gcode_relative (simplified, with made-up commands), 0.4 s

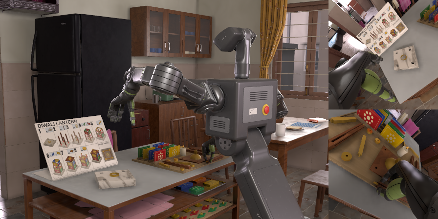R 437 -249 28, 0 0 -100, 99 17 0, 5, tips 15 32 125, 16 59 126, 6 44 72, -10 40 64, -21 39 57. L 313 399 326, 1 0 -100, -100 0 -1, 96, tips 15 12 123, 21 -106 124, 4 -106 125, -13 -107 122, -28 -104 102. Base. Camera -997 1289 574, 76 -64 -12, -64 -77 1

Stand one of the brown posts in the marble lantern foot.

T1 G91 G1 X0.0 Y-0.9 Z60.7 A0.0 B0.0 C0.0 S0.3
T1 M100 (middle) 0.0 0.2 -2.4
T1 M100 (ring) 0.1 0.9 -1.5
T1 M100 (little) -0.4 1.1 -1.4
